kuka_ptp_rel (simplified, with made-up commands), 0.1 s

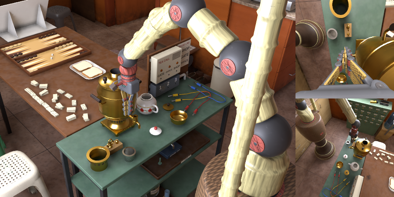R joints -10 37 20 83 0 40 88, 674 109 206, 0 0 -100, 98 20 0, 0. Torso joints 327. Camera -384 671 1125, 69 -43 -58, -52 -86 2

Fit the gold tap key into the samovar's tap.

PTP_REL {A1 -0.75, A2 0.67, A3 0.04, A4 -0.50, A5 -0.03, A6 -0.18, A7 0.77}
GRIP(24.0)
